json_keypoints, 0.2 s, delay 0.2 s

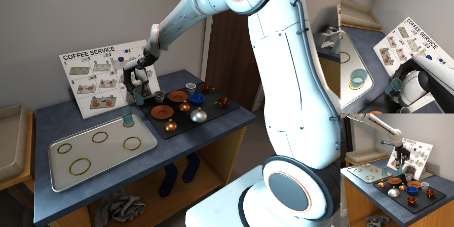R 739 86 902, 0 0 -100, 87 49 0, 37, tips 21 36 177, 34 94 178, 9 95 178, -14 58 84, -30 58 75. Base. Camera 20 311 1348, 69 -38 -62, -50 -87 -2
{"arm": {"points": [739.3, 86.1, 1021.8, 714.7, 71.9, 901.8, 764.2, 99.9, 901.8], "thumb": [21.2, 36.3, 176.6], "index": [34.2, 94.1, 178.4], "middle": [8.9, 94.8, 177.9], "ring": [-13.7, 57.8, 83.8], "little": [-30.2, 57.9, 75.3]}, "base": [0.0, 0.0, 0.000]}

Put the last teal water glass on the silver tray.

{"arm": {"points": [734.6, 187.7, 1031.7, 716.6, 177.1, 911.7, 753.1, 197.7, 911.7], "thumb": [22.5, 52.7, 172.7], "index": [32.9, 85.5, 176.4], "middle": [8.6, 86.9, 175.0], "ring": [-14.3, 60.1, 80.1], "little": [-30.2, 58.9, 72.3]}, "base": [-0.2, 0.2, 0.000]}
